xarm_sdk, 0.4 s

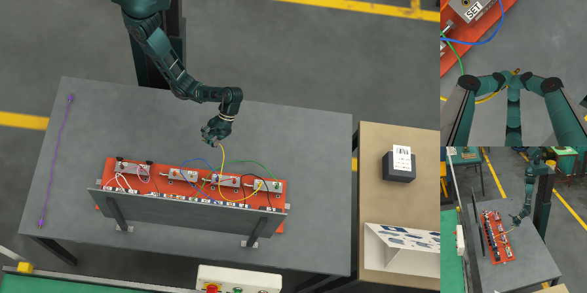R 341 283 128, 12 -40 -91, -95 -30 1, 0, tips 0 -11 151, 1 1 146, -12 7 152. Base. Camera 1126 323 1927, -39 1 -92, -13 99 6
arm.set_servo_cartesian([341.4, 282.9, 127.9, 179.4, -24.8, -72.0])
arm.set_gripper_position(1)
arm.move_thumb(0.0, -10.6, 150.8)
arm.move_index(1.1, 0.6, 146.2)
arm.move_middle(-11.5, 6.7, 151.6)
base.move(0.0, 0.0, 0.0)

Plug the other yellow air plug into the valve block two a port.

arm.set_servo_cartesian([341.4, 283.1, 99.7, 179.3, -24.8, -72.0])
arm.set_gripper_position(0)
arm.move_thumb(0.0, -1.1, 145.8)
arm.move_index(-1.0, -0.4, 144.2)
arm.move_middle(0.5, -0.3, 143.6)
base.move(0.1, 0.0, 0.0)
